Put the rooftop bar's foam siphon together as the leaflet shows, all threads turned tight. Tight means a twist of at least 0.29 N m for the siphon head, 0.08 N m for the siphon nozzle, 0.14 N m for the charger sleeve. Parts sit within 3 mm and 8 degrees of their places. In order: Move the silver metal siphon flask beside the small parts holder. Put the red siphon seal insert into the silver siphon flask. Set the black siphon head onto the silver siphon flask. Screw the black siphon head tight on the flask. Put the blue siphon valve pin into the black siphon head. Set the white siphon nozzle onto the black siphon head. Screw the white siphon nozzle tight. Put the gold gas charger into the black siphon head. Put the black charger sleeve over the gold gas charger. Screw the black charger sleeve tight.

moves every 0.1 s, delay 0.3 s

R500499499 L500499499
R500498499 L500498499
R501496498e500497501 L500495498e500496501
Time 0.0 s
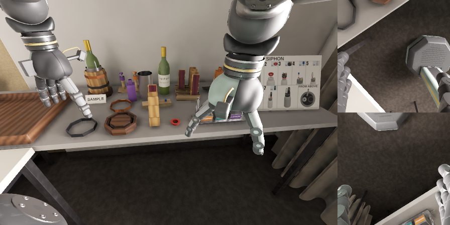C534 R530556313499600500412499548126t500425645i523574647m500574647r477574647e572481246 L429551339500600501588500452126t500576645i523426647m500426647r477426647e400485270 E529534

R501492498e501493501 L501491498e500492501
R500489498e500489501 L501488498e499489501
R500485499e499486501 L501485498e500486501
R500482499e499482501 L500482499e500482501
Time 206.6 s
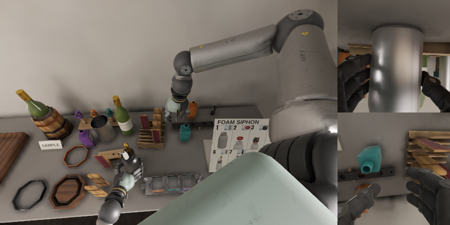C549 R513640367494599512400495493037t500471645i523527647m500527647r477527647e585539343 L455678321512540591401499514067t500545645i523461646m500461646r477463646e410628190 E470550

R546509532500493499500e521513488
R547509533501493498500e517512490
R548510533501493498500e511508493
R547510533501493499500e505503496
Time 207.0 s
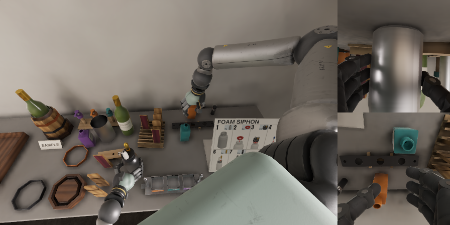C549 R535644382494599512402496483037t500471645i523527647m500527647r477527647e598544337 L455677321512540591401499514067t500545645i523461646m500461646r477463646e410628190 E470550

R547510533501493499500
R546508533501493499500
R545511531501493498500
R541514528501494498500
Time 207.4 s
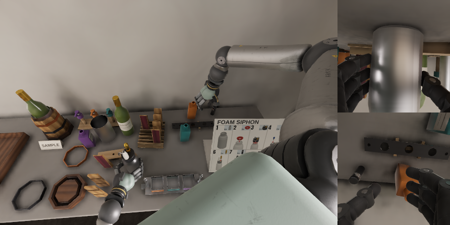C549 R556649397494599512404498472037t500471645i523527647m500527647r477527647e601547334 L454677321512540591401499514067t500545645i523461646m500461646r477463646e410628190 E470550

R526515518501496499500
R513514508
R504508501
R500502499
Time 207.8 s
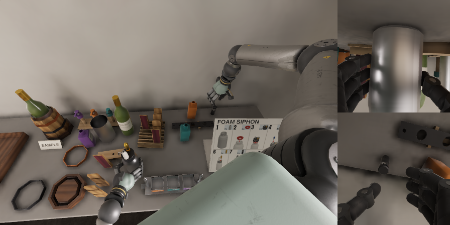C549 R575655410495599512407500463037t500471645i523527647m500527647r477527647e597550337 L454677321512540591401499514067t500545645i523461646m500461646r477463646e410628190 E470550

hold
hold
hold
hold
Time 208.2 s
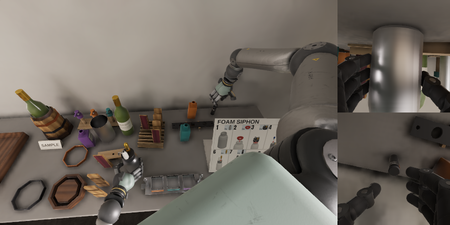C549 R577658412495599513407500463037t500471645i523527647m500527647r477527647e596551338 L454677321512540591401499514067t500545645i523461646m500461646r477463646e410628190 E470550

R499498498
R498497498
hold
hold
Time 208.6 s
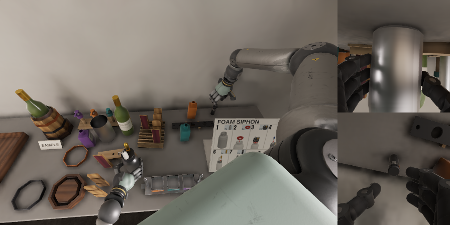C549 R576658412495599513407500463037t500471645i523527647m500527647r477527647e596551338 L454677321512540591401499514067t500545645i523461646m500461646r477463646e410628190 E470550

hold
R499506499m500499500
R499513501t500503499i500498499m500498499r500498499
R499520502500499500500t500501500i500498500m500498500r500499500
R499524502t500501500i500499500m500499500
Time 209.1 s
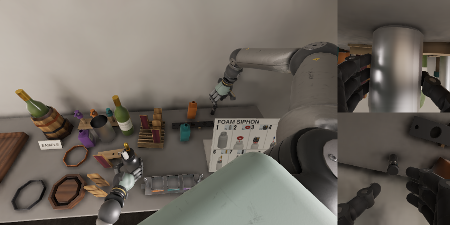C549 R576658412495599513407500463037t500471645i523527647m500527647r477527647e596551338 L454677321512540591401499514067t500545645i523461646m500461646r477463646e410628190 E470550

R499525501t500504500i500498500m500498500r500498500
R499523500t500500501i500499500m500499500r500499500
R500516499t500501500
R500509499t500499500m500501500
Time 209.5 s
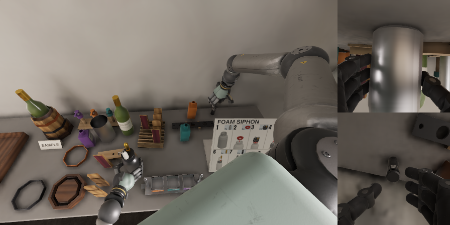C549 R576668413495599512408500462035t500472644i523525647m500525647r477526646e591557341 L454677321512540591401499514067t500545645i523461646m500461646r477463646e410628190 E470550

R500504499
R499502499
hold
hold
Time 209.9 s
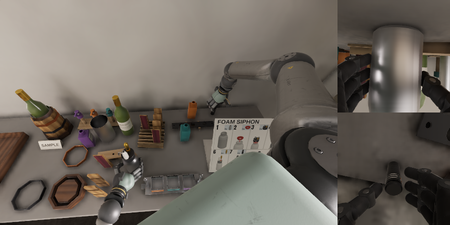C549 R576675413495599513408500462033t500474645i523525646m500525647r477525646e589560342 L454677321512540591401499514067t500545645i523461646m500461646r477463646e410628190 E470550

hold
R500498498t500503500i500497500m500497500r500497500
Rt500506500i500493500m500493500r500493500
R500498498t500510500i500490500m500490500r500490500
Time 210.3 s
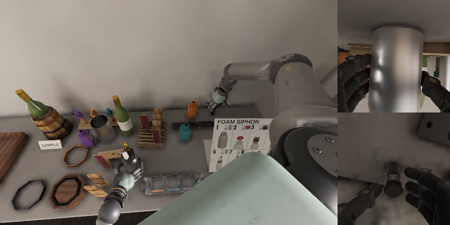C549 R576676413495599513408500462034t500473645i523525646m500525647r477525646e588561342 L454677321512540591401499514067t500545645i523461646m500461646r477463646e410628190 E470550

Rt500509500i500495500m500495500r500495500
Rt500504500i500495500m500495500r500495500
Rt500501499i500500499m500497499r500500499
Rt500504498i500498499m500494498r500499499
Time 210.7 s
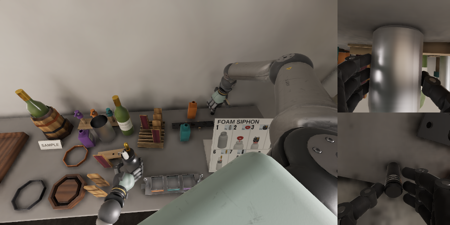C549 R576676413495599513408500462023t500479645i523518647m500519647r477518647e589560342 L454677321512540591401499514067t500545645i523461646m500461646r477463646e410628190 E470550

Rt500508497i500497499m500493498r500497499
R500497499500499500500
R499487498500493501500t500509497i500497499m500493497
R497475496500485501500m500491497r500498499e511490494
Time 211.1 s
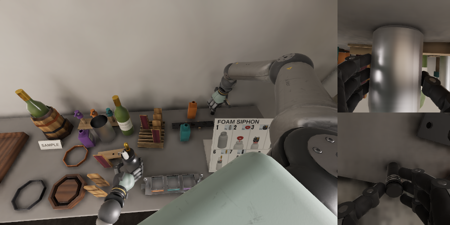C549 R576676413495599513408500462022t500480645i523515646m500519647r477516646e589560342 L454677321512540591401499514067t500545645i523461646m500461646r477463646e410628190 E470550

R488463489500475500500i500498500m500490497r500498500
R478457481500467500500m500489497
R467459474500464500500t500506498
R460465469500462500500
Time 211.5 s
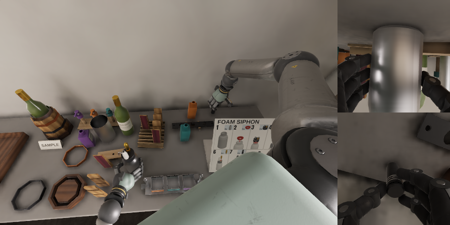C549 R575669412492599512415499447021t500482644i523512645m500521647r477513645e594556339 L454677321512540591401499514067t500545645i523461646m500461646r477463646e410628190 E470550

R457472466500461500500
R455476465499461500500
R454478465499462500500e494488504
R453479464499461500500e489486507
